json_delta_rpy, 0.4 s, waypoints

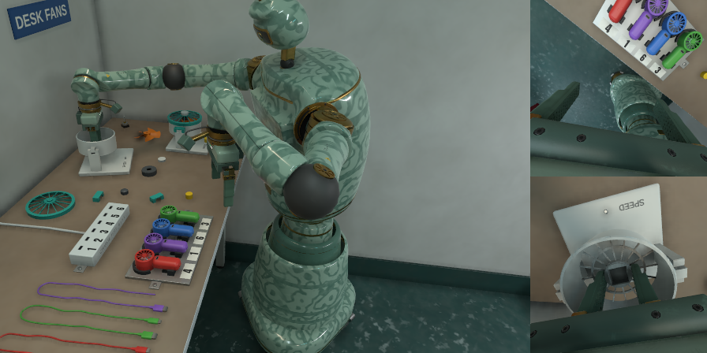R 665 -310 78, -1 0 -100, 13 99 0, 37. L 369 235 205, 0 0 -100, 0 -100 0, 110. Base. Camera 554 994 707, -31 -80 -51, -95 32 7

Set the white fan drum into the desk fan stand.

{"right": {"position": {"x": 0.1, "y": 0.3, "z": -6.1}, "rotation": {"roll": -0.1, "pitch": -0.1, "yaw": 0.0}, "grip": 0.27}, "left": {"position": {"x": -0.1, "y": 0.2, "z": 0.0}}, "base": {"forward": 0.1, "left": 0.0, "turn_left": 0.0}}
